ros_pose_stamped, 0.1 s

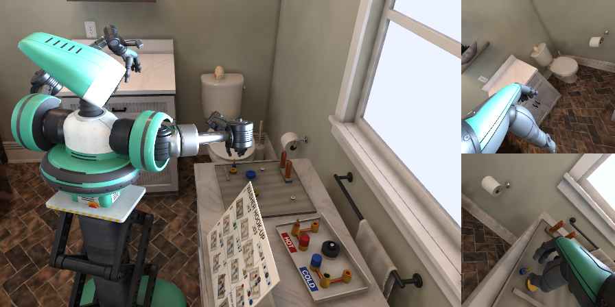R 530 -379 889, -1 0 -100, 42 -91 0, 28, tips 15 26 124, 23 69 126, 6 69 125, -10 41 66, -21 39 60. L 490 83 1237, 0 0 -100, -100 0 0, 96, tips 15 12 123, 21 -106 124, 4 -106 125, -13 -107 122, -28 -104 102. Base. Camera -918 -646 1884, 81 16 -56, 22 -97 4
right_pose: {position: {x: 0.5295, y: -0.3791, z: 0.8887}, orientation: {x: 0.977, y: 0.215, z: -0.004, w: 0.001}}
right_gripper: {position: 0.0280}
right_thumb: {thumb_x: 0.0148, thumb_y: 0.0256, thumb_z: 0.1243}
right_index: {index_x: 0.0234, index_y: 0.0686, index_z: 0.1258}
right_middle: {middle_x: 0.0059, middle_y: 0.0686, middle_z: 0.1251}
right_ring: {ring_x: -0.0099, ring_y: 0.0406, ring_z: 0.0657}
right_little: {little_x: -0.0212, little_y: 0.0387, little_z: 0.0597}
left_pose: {position: {x: 0.4895, y: 0.0825, z: 1.2372}, orientation: {x: 0.707, y: -0.707, z: 0.000, w: 0.001}}
left_gripper: {position: 0.0960}
left_thumb: {thumb_x: 0.0151, thumb_y: 0.0120, thumb_z: 0.1231}
left_index: {index_x: 0.0211, index_y: -0.1057, index_z: 0.1242}
left_middle: {middle_x: 0.0040, middle_y: -0.1062, middle_z: 0.1253}
left_ring: {ring_x: -0.0125, ring_y: -0.1069, ring_z: 0.1216}
left_little: {little_x: -0.0281, little_y: -0.1044, little_z: 0.1022}
base: {forward: 0.0000, left: 0.0000, turn_left: 0.000}

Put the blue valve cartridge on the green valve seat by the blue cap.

right_pose: {position: {x: 0.5291, y: -0.3793, z: 0.8841}, orientation: {x: 0.977, y: 0.215, z: -0.004, w: 0.001}}
right_gripper: {position: 0.0282}
right_thumb: {thumb_x: 0.0149, thumb_y: 0.0257, thumb_z: 0.1243}
right_index: {index_x: 0.0234, index_y: 0.0686, index_z: 0.1257}
right_middle: {middle_x: 0.0058, middle_y: 0.0687, middle_z: 0.1251}
right_ring: {ring_x: -0.0100, ring_y: 0.0403, ring_z: 0.0659}
right_little: {little_x: -0.0209, little_y: 0.0386, little_z: 0.0598}
base: {forward: 0.0001, left: 0.0000, turn_left: 0.000}
